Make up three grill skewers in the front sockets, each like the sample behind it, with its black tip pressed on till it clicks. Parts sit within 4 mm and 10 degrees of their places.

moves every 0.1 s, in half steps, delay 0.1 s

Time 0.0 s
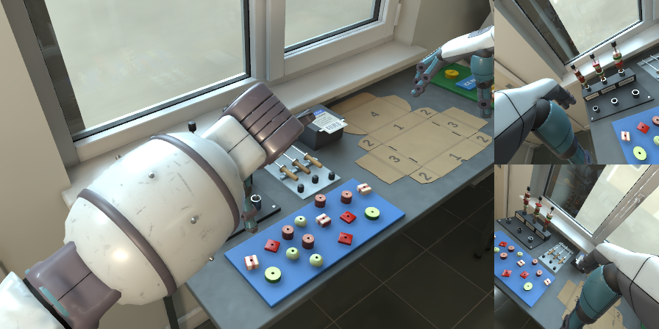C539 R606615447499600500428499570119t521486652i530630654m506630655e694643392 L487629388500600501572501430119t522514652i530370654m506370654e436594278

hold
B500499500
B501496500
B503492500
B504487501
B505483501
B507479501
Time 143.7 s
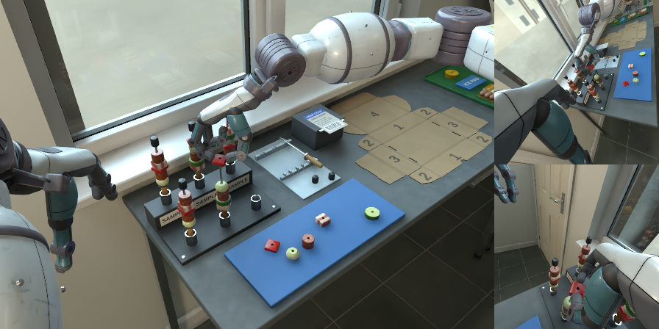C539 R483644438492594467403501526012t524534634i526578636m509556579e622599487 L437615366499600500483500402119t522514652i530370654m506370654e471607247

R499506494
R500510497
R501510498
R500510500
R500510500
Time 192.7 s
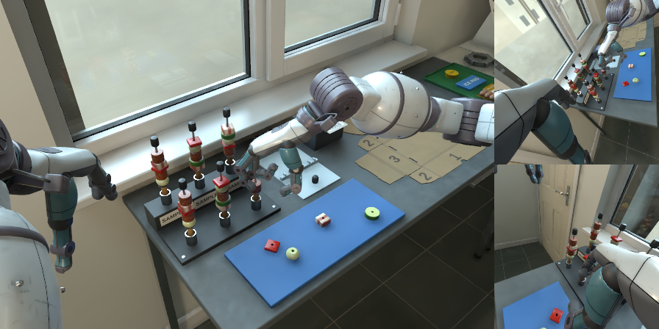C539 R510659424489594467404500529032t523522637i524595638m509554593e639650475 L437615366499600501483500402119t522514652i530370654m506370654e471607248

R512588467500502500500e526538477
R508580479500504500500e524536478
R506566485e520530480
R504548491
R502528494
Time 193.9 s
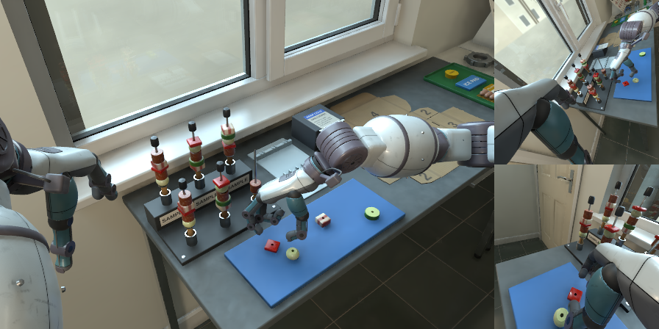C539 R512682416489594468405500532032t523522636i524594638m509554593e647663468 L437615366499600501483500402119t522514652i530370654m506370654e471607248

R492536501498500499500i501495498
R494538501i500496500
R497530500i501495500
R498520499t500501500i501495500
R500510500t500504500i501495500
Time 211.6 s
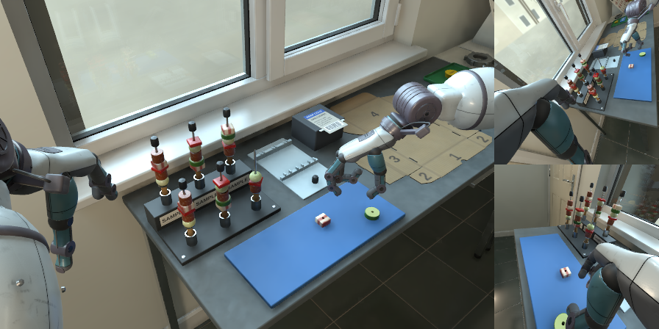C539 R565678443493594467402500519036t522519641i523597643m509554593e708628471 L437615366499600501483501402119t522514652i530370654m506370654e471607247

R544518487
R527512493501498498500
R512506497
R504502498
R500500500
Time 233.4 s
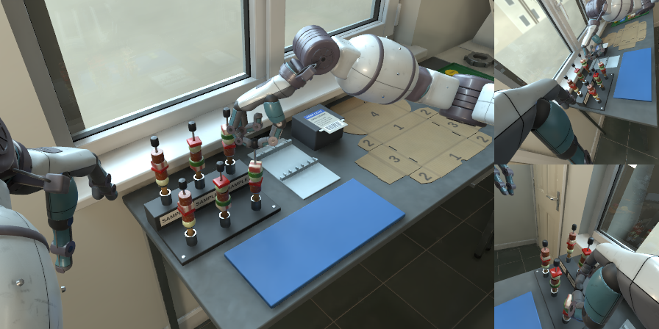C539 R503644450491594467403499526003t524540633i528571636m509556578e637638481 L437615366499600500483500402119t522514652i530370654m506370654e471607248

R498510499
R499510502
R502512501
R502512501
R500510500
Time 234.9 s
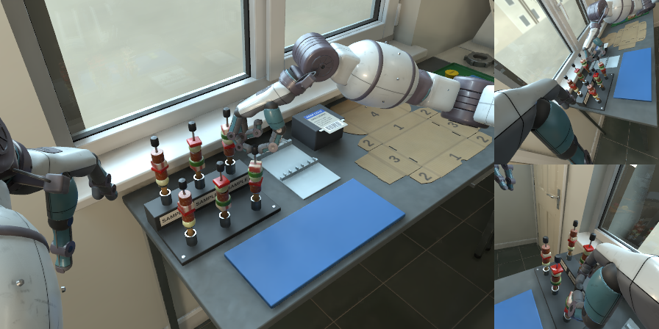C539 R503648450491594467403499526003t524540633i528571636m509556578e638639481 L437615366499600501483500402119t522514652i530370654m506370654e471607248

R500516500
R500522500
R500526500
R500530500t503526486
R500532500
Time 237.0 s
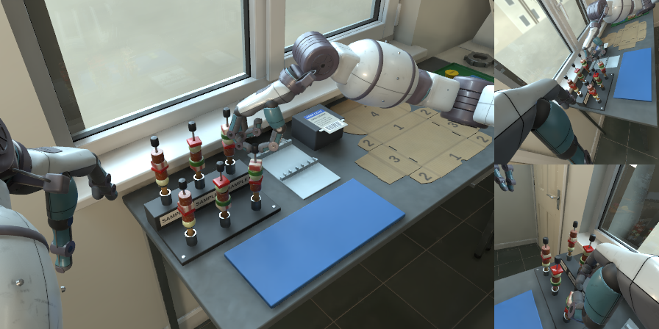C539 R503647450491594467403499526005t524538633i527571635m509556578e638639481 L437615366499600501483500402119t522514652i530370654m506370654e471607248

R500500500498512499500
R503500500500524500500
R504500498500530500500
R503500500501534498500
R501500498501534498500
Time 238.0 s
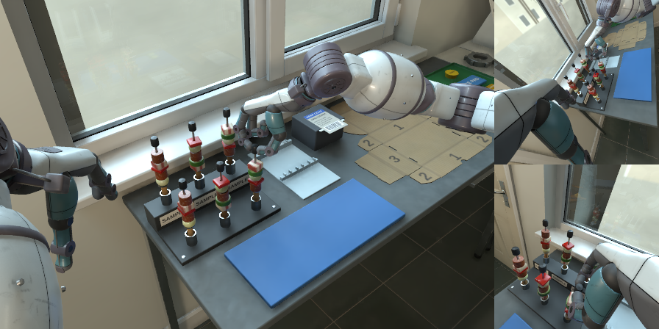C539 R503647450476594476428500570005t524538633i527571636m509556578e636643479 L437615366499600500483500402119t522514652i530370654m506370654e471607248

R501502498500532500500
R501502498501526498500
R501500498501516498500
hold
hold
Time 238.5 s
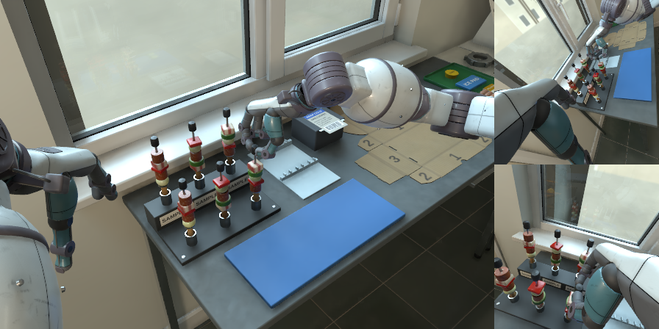C539 R503648450471594482446500584005t524538633i527571636m509556578e631645477 L437615366499600500483500402119t522514652i530370654m506370654e471607248

hold
R500502500t501503498i501497498
R500504500t500499500i500499500
Ri500501500
hold
Rt500499500i500501500
Ri500501500
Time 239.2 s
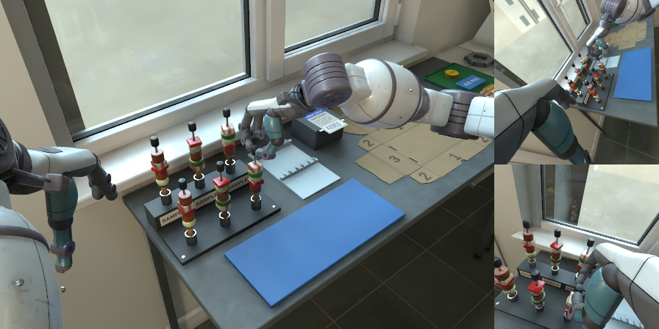C539 R503648450471594482446500584007t524537634i527572636m509556578e631645477 L437615366499600501483500402119t522514652i530370654m506370654e471607248

R500498500t500495500i499505500m500500501
R501492498t500492500i498512499m500499506
R507478497t500491500i498513499m500500507
R518464496t501492500i499512499m500500507e502478511
R544454487t499492506i499510501m500500507
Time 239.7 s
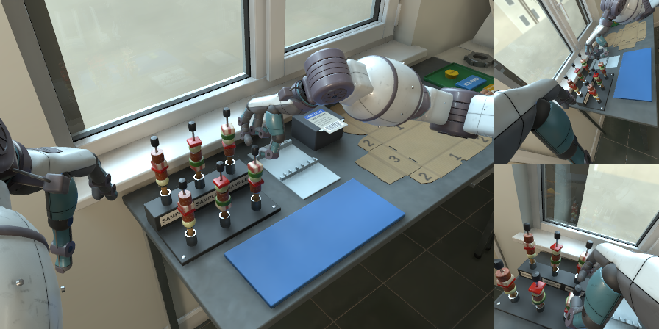C539 R505644450471594482446499584025t524526634i525587635m509556586e631643478 L437615366499600501483500402119t522514652i530370654m506370654e471607248

R568452478t497491512i498510507m500499506
R583452474t496494512i498507509m500499505
R589454473t498497505i498505507e545476516
R590456474e548476515
R588456474t500500498e545470516
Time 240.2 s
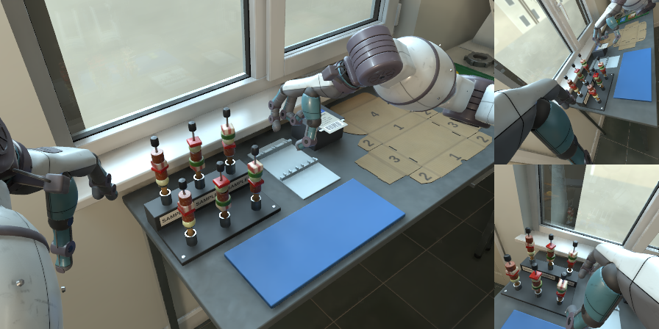C539 R526631443470594482446499584038t521518646i522599645m509554593e643638482 L437615366499600501483501402119t522514652i530370654m506370654e471607247

R576462476t501500498e550448524
R566466481e548442522
R548476485t501500499e538454515
R529486491e523468509
R512494497e511482505
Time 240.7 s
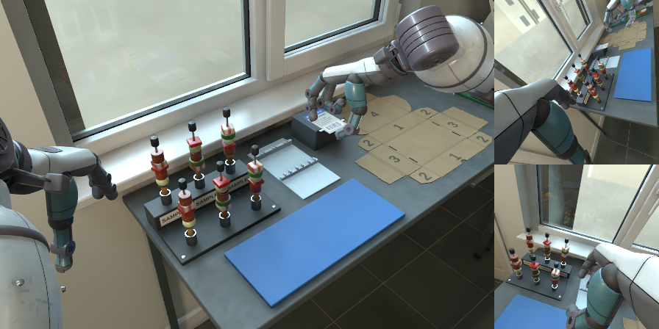C539 R541623438470594482446499584038t522518644i522599645m509554593e653628486 L438614366499600501483501402119t522514652i530370654m506370654e471607247

hold
hold
hold
hold
hold
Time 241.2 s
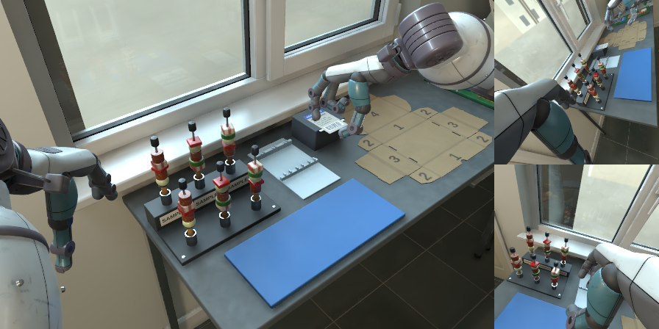C539 R542623438471594482446500584038t522518643i522599645m509554593e654625486 L437615366499600501483500402119t522514652i530370654m506370654e471607248

hold
hold
hold
hold
hold
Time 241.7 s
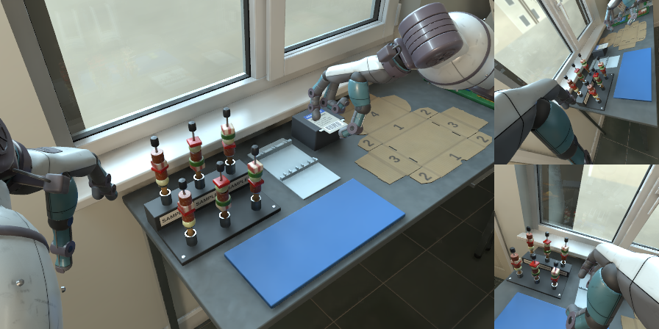C539 R542623438471594482446500584038t522518643i522599645m509554593e654625486 L437615366499600501483500402119t522514652i530370654m506370654e471607248

done
